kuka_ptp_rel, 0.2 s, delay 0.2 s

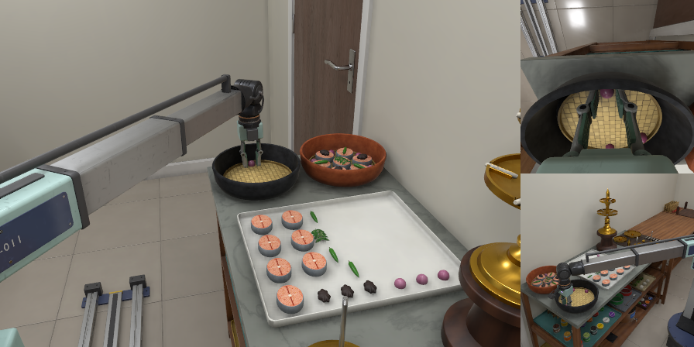R joints 36 86 275 268 0 -86 -36, 858 -591 28, 0 0 -100, 0 -100 0, 29. Torso joints 613. Base. Camera -326 -384 647, 86 -17 -48, -21 -98 -3

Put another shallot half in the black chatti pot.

PTP_REL {A1 0.11, A2 1.75, A3 -1.2, A4 -1.2, A5 0.00, A6 -1.76, A7 -0.12}
